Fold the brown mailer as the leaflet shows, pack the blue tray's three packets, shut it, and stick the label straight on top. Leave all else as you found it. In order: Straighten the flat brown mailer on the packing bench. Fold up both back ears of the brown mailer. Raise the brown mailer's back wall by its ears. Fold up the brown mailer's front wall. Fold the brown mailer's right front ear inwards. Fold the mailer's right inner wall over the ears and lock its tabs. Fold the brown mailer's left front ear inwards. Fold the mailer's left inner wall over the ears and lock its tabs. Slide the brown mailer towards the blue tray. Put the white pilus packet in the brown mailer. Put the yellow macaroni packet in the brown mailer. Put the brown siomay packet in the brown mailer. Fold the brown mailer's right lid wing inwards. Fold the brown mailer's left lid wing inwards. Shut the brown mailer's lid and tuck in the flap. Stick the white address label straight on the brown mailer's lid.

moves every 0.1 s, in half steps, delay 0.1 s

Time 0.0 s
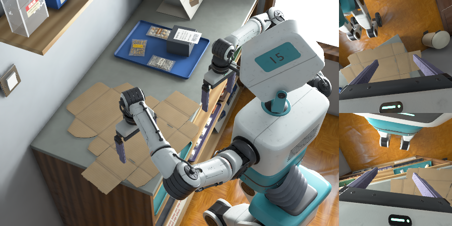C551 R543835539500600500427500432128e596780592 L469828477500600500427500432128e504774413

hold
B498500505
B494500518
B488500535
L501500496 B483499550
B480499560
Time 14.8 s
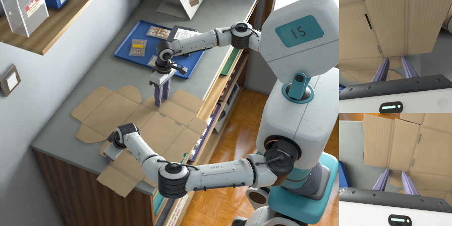C551 R488865565493599491446488417046e567790583 L442864498472591529445510417046e499780417

R524502505502488499500 L564510483481490467500e497490530
R521500504502488499500 L564510483482490466500e497492530
R518500503502488499500 L560508483485490470500
R516500500500488500500 L552508486487492473500
L533508492493494483500
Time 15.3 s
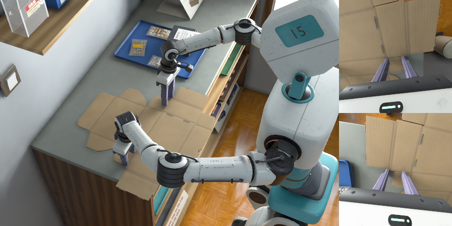C551 R495866567495600492456491411046e571789588 L458865493497599512456509411046e498777424

R502500499 L512510497
R500502500499500498500
R500502500 L502508499501500497500
hold
hold
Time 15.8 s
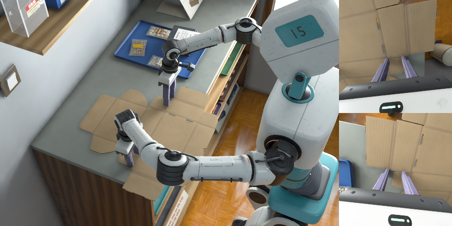C551 R496866567496600491459490409046e571789589 L461865492503600509458509410045e498777425

R495486499498500501500 L494496494
R487476498497500502500 L486486488
R483488498495500503500 L475490482
R484506496495500503500 L478506483
R495516491 L495516491
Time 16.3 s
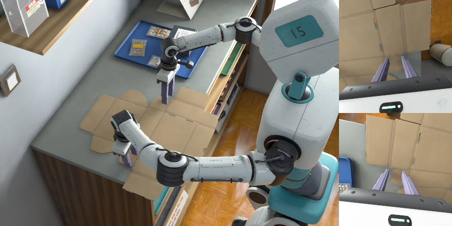C551 R494863566495599489459488410046e571789588 L459863490504600509459510409046e498777424

R509514488500500500500 L513512502
R517510502503500498500 L522506515
R515506514507500496500 L524504525
R510504513505500497500 L517506520
R505504504 L507506512
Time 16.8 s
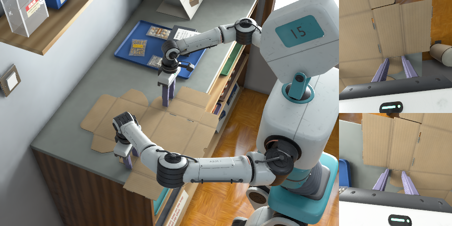C551 R495866566495599490459489409046e571790589 L461866491503600508459509409046e498778424

hold
hold
hold
R497504490
R492502482
R492502482 L502504508
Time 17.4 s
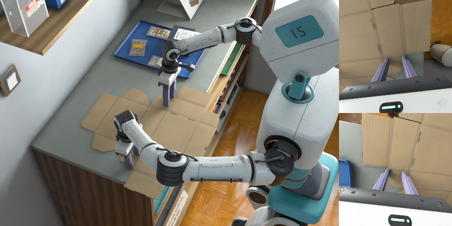C551 R495866566496600491459490409046e571790589 L461866491503600508458508409046e498778425

hold
R495494491498500501500 L502496508
R495486491 L502488508
R494476490497500502500 L503478510505500497500
R495472487495500503500 L504472511507500496500
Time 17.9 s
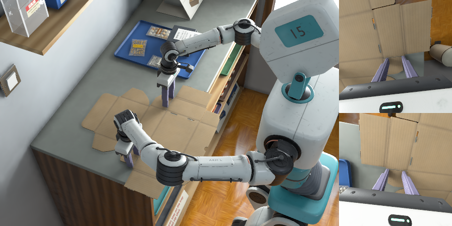C551 R495865565497600492458492410047e570789587 L461865492503600508459508409046e498778425

R494470485491498505500 L505470513508500498500
R493468481491498505500 L507470517508502498500
R491470477 L509470520
R492474482495500503500 L508472518505500497500
R503486505487500505500 L497486495513500495500
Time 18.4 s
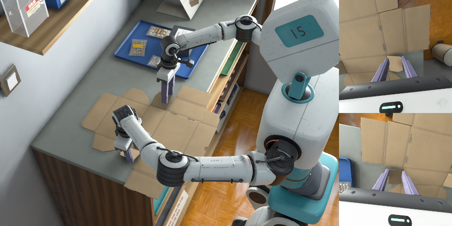C551 R494857563495599489458488410047e570786588 L462857493505599511459512410046e498775424

R514502531479500508500e541510546 L484504468520500491500e506514450
R504532535477500511500 L478534474523500489500
R489554516477500511500 L480552498524500490500
R481544499483500507500 L489542513517500493500
R481512488491500505500 L496514521508500498500
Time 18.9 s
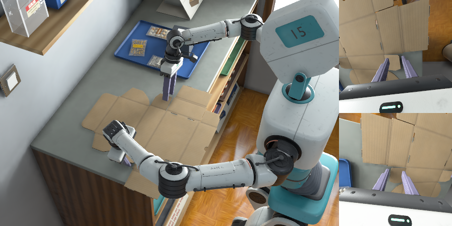C551 R495860567488596475460472413046e577792595 L459860490512596526460528413046e499782416

R486490480493500504500 L505492527506500499500
R489482481493500504500 L509484523507500496500
R488466475491500505500 L512466525510500497500
R485452467490500503500 L515452530510500497500
R481452456492500502500 L521450543507500496500
